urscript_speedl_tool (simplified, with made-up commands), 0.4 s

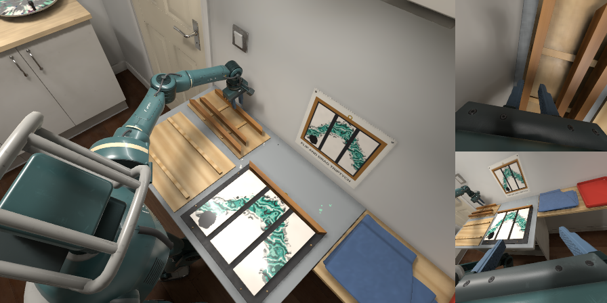R 65 652 -166, 46 48 75, 81 12 -58, 110. L 42 879 860, 11 99 8, -78 14 -61, 30. Base. Camera 958, 0 83 56, 100 1 0

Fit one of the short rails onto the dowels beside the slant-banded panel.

right: speedl(in_tool([0.000, 0.000, 0.000, 0.00, 0.00, 0.00]), a=5)
right: rq_move(0)
left: speedl(in_tool([-0.004, -0.002, 0.002, 0.00, 0.00, 0.00]), a=5)
left: rq_move(185)
set_base([0.000, 0.000, 0.000])
